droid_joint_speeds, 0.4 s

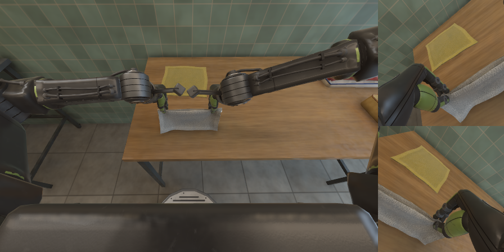R joints 112 32 -121 125 53 -67 105, 451 -94 120, 3 2 -100, 100 0 3, 1, tips 15 33 125, 24 48 125, 6 50 125, -10 43 56, -22 42 51. L joints 84 42 -90 124 48 -82 86, 452 100 117, -1 -5 -100, -100 2 0, 1, tips 16 -33 125, 25 -48 125, 6 -50 125, -10 -43 56, -22 -42 51. Torso joints 407. Base. Head 0 57. Camera 93 0 542, 54 0 -84, 0 -100 0

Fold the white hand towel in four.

[0.15, 0.04, 0.12, 0.00, 0.26, -0.09, -0.08, 1.00, 0.000, 0.000, 0.000, 0.000, 0.000, 0.000, 0.000, 0.000, 0.000, 0.000, 0.000, 0.000, 0.000, 0.000, 0.000, 0.13, 0.00, 0.12, -0.04, 0.20, -0.02, -0.16, 1.00, 0.000, 0.000, 0.000, 0.000, 0.000, 0.000, 0.000, 0.000, 0.000, 0.000, 0.000, 0.000, 0.000, 0.000, 0.000, -0.001, 0.000, 0.000, 0.000, 0.00, 0.00]
